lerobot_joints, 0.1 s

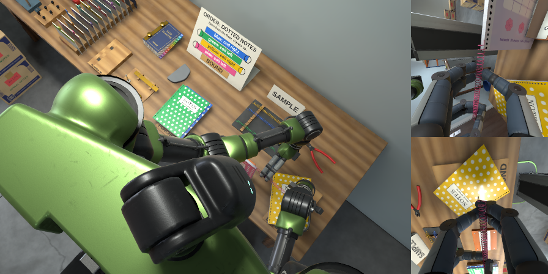R joints -20 -22 115 -15 -56 -155, 379 -141 144, 0 1 -100, -100 2 0, 0, tips 0 1 142, 12 1 145, -12 3 145. L joints -28 24 59 8 -100 -154, 384 -19 164, -86 3 -50, 50 -1 -87, 8, tips 0 12 145, 12 -13 146, -12 -13 146. Torso joints 826. Base. Camera 31 -53 1336, 26 23 -94, 65 -76 -1
{"right_j1.pos": -19.6, "right_j2.pos": -21.6, "right_j3.pos": 115.0, "right_j4.pos": -15.5, "right_j5.pos": -56.3, "right_j6.pos": -155.0, "right_grip.pos": 0, "right_thumb_x.pos": 0.0, "right_thumb_y.pos": 0.8, "right_thumb_z.pos": 142.0, "right_index_x.pos": 11.5, "right_index_y.pos": 1.3, "right_index_z.pos": 145.3, "right_middle_x.pos": -11.5, "right_middle_y.pos": 3.1, "right_middle_z.pos": 144.7, "left_j1.pos": -28.2, "left_j2.pos": 23.9, "left_j3.pos": 58.5, "left_j4.pos": 8.4, "left_j5.pos": -100.4, "left_j6.pos": -153.7, "left_grip.pos": 6, "left_thumb_x.pos": 0.0, "left_thumb_y.pos": 12.2, "left_thumb_z.pos": 145.0, "left_index_x.pos": 11.5, "left_index_y.pos": -13.0, "left_index_z.pos": 146.1, "left_middle_x.pos": -11.5, "left_middle_y.pos": -12.8, "left_middle_z.pos": 146.3, "t1.pos": 826.1, "forward.pos": 0.0, "left.pos": 0.0, "turn_left.pos": 0.0}

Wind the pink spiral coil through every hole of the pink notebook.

{"right_j1.pos": -19.6, "right_j2.pos": -21.7, "right_j3.pos": 115.1, "right_j4.pos": -15.5, "right_j5.pos": -56.3, "right_j6.pos": -155.0, "right_grip.pos": 0, "right_thumb_x.pos": 0.0, "right_thumb_y.pos": 16.8, "right_thumb_z.pos": 132.0, "right_index_x.pos": 11.5, "right_index_y.pos": -13.9, "right_index_z.pos": 136.6, "right_middle_x.pos": -11.5, "right_middle_y.pos": -11.0, "right_middle_z.pos": 137.5, "left_j1.pos": -26.8, "left_j2.pos": 31.9, "left_j3.pos": 40.4, "left_j4.pos": 11.9, "left_j5.pos": -99.2, "left_j6.pos": -155.7, "left_grip.pos": 0, "left_thumb_x.pos": 0.0, "left_thumb_y.pos": 7.0, "left_thumb_z.pos": 143.1, "left_index_x.pos": 11.5, "left_index_y.pos": -7.3, "left_index_z.pos": 144.1, "left_middle_x.pos": -11.5, "left_middle_y.pos": -6.9, "left_middle_z.pos": 144.3, "t1.pos": 826.2, "forward.pos": 0.0, "left.pos": -0.1, "turn_left.pos": 0.0}
